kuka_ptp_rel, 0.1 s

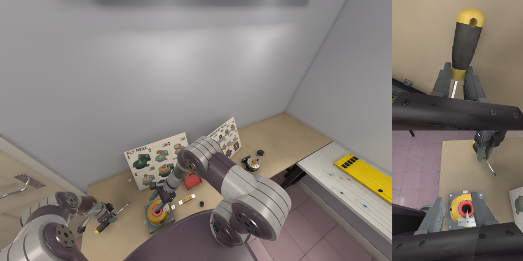R joints -18 -9 84 86 84 42 23, 300 46 238, -4 69 -73, 99 13 7, 50. L joints 20 41 67 50 10 27 -98, 408 299 60, -4 -10 -99, 93 36 -7, 26. Torso joints 857. Base. Camera 16 -36 938, 65 -33 -69, -45 -89 0

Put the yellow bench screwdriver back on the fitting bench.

L: PTP_REL {A1 -0.18, A2 2.56, A3 -1.05, A4 -1.81, A5 -2.75, A6 -0.53, A7 -4.21}
L: GRIP(0.2)
